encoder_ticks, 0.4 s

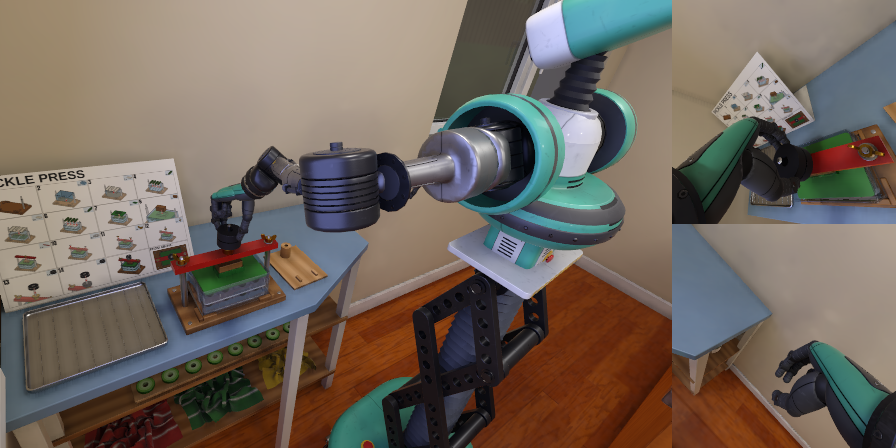R joints 81 65 -112 115 -145 43 -113, 446 -217 154, -1 0 -100, 98 18 0, 18, tips 15 30 125, 24 63 125, 6 63 126, -10 40 66, -21 39 60. L joints 63 89 -83 112 41 -54 55, 431 464 212, -6 21 -98, -97 -26 0, 47, tips 15 -15 125, 24 -77 125, 6 -78 125, -10 -43 56, -22 -42 51. Torso joints 424. Base. Camera -253 808 718, 60 -61 -52, -63 -76 15
2975,2792,774,3362,401,2538,763,18,15,30,125,24,63,125,6,63,126,-10,40,66,-21,39,60,2761,3060,1102,3326,2520,1431,2672,47,15,-15,125,24,-77,125,6,-78,125,-10,-43,56,-22,-42,51,424,0,0,2048

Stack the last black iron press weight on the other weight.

2975,2793,774,3362,401,2537,763,18,15,30,125,24,63,125,6,64,125,-10,40,66,-21,39,60,2760,3060,1102,3327,2518,1431,2674,46,15,-14,125,24,-79,125,6,-79,125,-10,-42,56,-22,-41,51,424,0,0,2048
